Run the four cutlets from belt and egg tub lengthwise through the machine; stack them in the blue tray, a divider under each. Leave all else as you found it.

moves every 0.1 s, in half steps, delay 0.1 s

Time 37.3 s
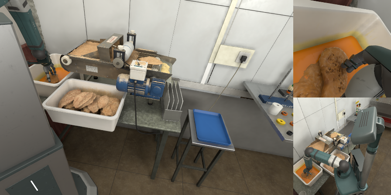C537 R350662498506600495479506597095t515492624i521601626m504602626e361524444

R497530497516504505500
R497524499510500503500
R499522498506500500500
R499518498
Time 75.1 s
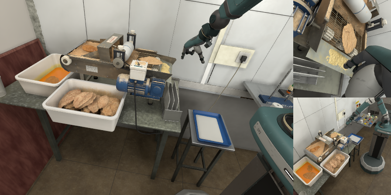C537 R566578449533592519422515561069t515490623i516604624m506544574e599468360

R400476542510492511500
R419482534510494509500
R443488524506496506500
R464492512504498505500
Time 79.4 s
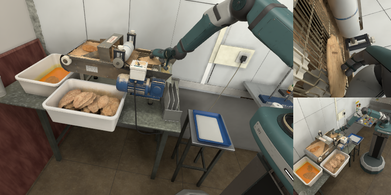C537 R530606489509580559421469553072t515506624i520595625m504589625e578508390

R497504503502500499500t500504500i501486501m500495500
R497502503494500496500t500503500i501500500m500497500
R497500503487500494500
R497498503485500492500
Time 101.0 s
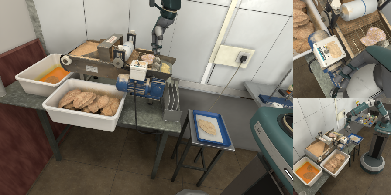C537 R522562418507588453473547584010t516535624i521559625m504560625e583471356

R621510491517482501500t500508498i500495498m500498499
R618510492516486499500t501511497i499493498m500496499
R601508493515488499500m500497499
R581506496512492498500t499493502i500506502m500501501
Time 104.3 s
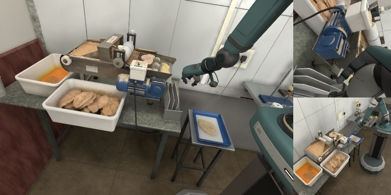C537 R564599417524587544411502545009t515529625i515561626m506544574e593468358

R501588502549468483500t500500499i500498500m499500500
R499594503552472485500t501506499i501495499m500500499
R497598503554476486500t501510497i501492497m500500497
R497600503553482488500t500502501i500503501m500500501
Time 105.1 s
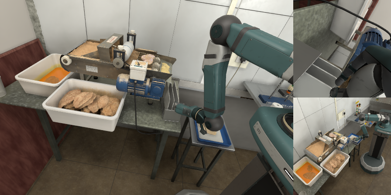C537 R563636420513529595401501513000t516535624i517555625m506544573e570533394

R498526501513498500500
R498512501
R498504501502500499500
hold
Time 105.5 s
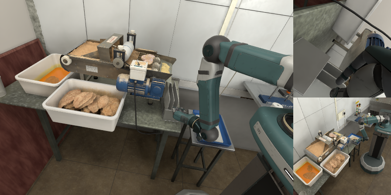C537 R563643421511518598401500511003t515534625i516559626m506544575e570546394

hold
R501500508
R502500518500502500500
R503500527500504500500
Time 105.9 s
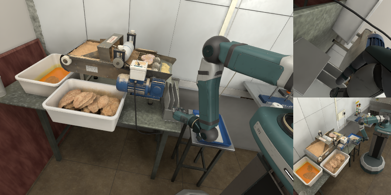C537 R563643421511518598401500511003t515534625i516559626m506544575e570546394

R501500529500504500500
R503500527500504500500
R505500520500504500500
R508500516
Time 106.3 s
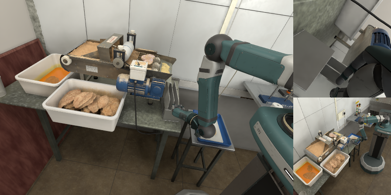C537 R563643427514517597401500514003t515534625i516559626m506544575e572544395

R507500515500504500500
R506500513
R503500509
hold
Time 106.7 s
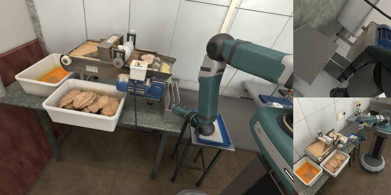C537 R565643430516517597401500517003t515534625i516559626m506544575e574544396

hold
hold
Rt500506500i500499500
hold
Rt500506500
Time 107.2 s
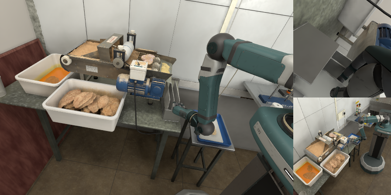C537 R565643431517517597401500517000t515536625i516559626m506544575e574544396

Rt500506500
Rt501506497i501491497m500500499
Rt502515493i503482493m500500497
Rt503523488i505473488
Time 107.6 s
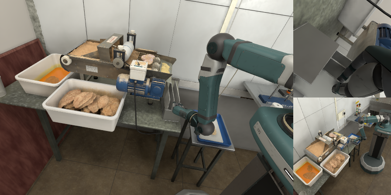C537 R565643431517517597401500517000t515543624i516558625m506544574e574544396

Rt503525487i505473486m500500497
Ri505474487m500500497
R502500499m500500497
Rm500500497
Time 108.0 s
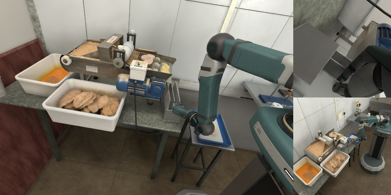C537 R565643431517517597401500517000t516543623i517555625m506544570e574544396

Rm500500497
hold
R503494501m500500497
R504482501498502501500
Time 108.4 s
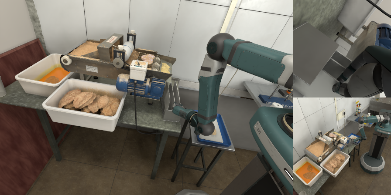C537 R565643431517517597401500517000t516544623i517555625m506544567e574544396

R504466501m500500497
R504456501
R505448503
R505444503m500501498
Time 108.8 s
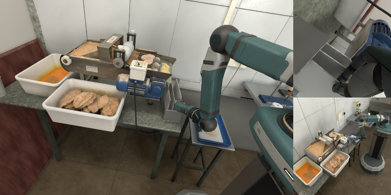C537 R565635431517518597402500517000t516543623i517555625m506544564e574537396

R506436500502502499500
R506426500
R506418500
R506418500
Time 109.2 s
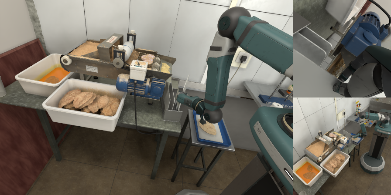C537 R566620431518518597402500518000t515545622i517556625m506545562e576523395

R520432497499504492500t504522489
R548456492498506482500
R576482487496510470500
R598504484495512460500
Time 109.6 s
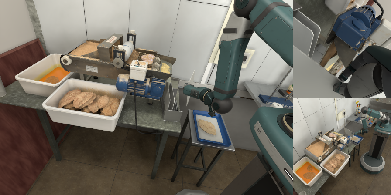C537 R573608429523518596403510521000t515545623i517556625m506545562e581506391

R609526480493512454500
R610544482491510448500
R601562487491506442500
R586582492490498440500
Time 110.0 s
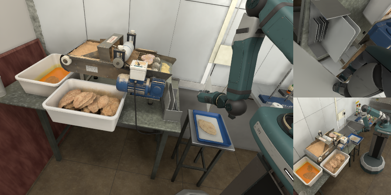C537 R596614425535512593415545526000t516544623i517556625m506545562e593506395

R568596496490492440500
R554606498491486442500
R547610501491482442500
R545612502489480442500
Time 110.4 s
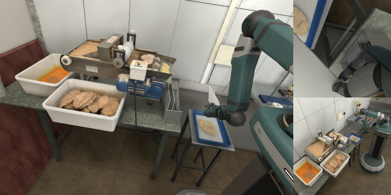C537 R609635425531503595441579517000t517544623i517556625m506545562e602523403

R545610502488480445500
R544606500485480450500
R542596492482484460500
R537586485480490471500
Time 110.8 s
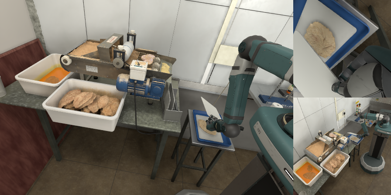C537 R618659425517503598474597502000t517544623i517555625m506545562e611544406

R530574482475496483500
R521564482468500494500
R515552489461502498500
R509540495460500501500t500523488i505474486
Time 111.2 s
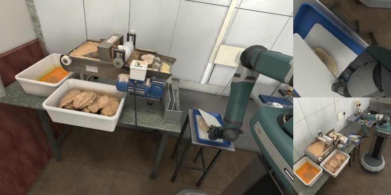C537 R623676421515521597485597481000t517544623i517555625m506545562e617553405

R503532501460500501500
R501530504460500501500
R501524502466500501500
R500516500477500501500
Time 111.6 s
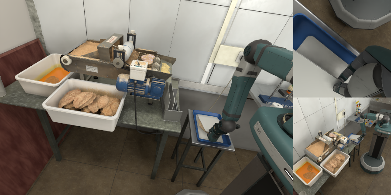C537 R624684421514547587485588455000t515545622i516555625m506545562e618547406

R500508500485500501500
Rt503521490i505473486
hold
hold
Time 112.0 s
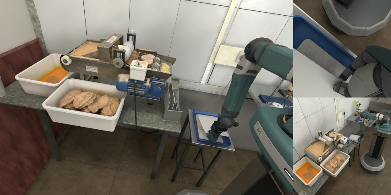C537 R624686421514555582484583447000t515545622i517556625m506545562e618545406

R493502504487498500500t501511496i502485494
R487502504473494501500t499500500i499500500
R483502506468494500500t500498500i500502500
R484502508466496501500t500496500i500503500
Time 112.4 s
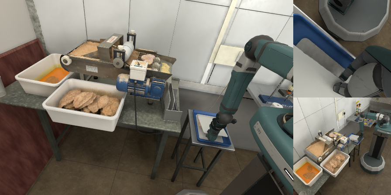C537 R622687421512565575486576437000t515544623i516558626m506545562e617543406

R484504508466496501500t500486501i500509499m500500502
R484504508468496500500t500470501i500523499m500497504
R490504508466496501500t500472501i500526498m500499506
R497506505468498500500t500483500i500516499m500498508
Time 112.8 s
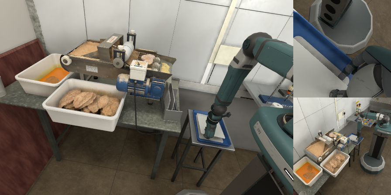C537 R619688422509581558487559420020t515525624i516575625m506543565e614541406

R501506502481500500500t500495500i499501500m500500506
R500506500i499495501m500500505
R499506498m500501503
R499506498
